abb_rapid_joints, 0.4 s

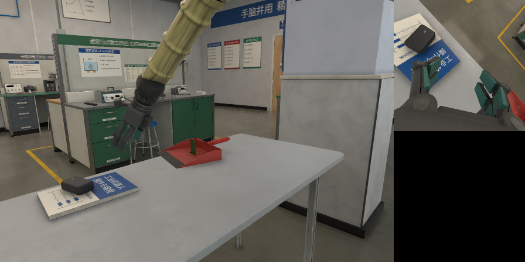R joints 126 3 3 77 17 -16 132, 1024 -196 154, 55 14 -82, 47 -87 17, 84. Torso joints 560. Camera 223 214 375, 71 -67 -22, -69 -73 -3
MoveAbsJ [125.9,3.1,3.4,77.3,16.9,-15.8,131.8], vmax, fine, tool0;
g_MoveTo 84.4;
Set_torso [560.0];

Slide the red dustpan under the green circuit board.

MoveAbsJ [126.6,12.0,3.8,77.9,11.3,-16.9,119.1], vmax, fine, tool0;
g_MoveTo 82.4;
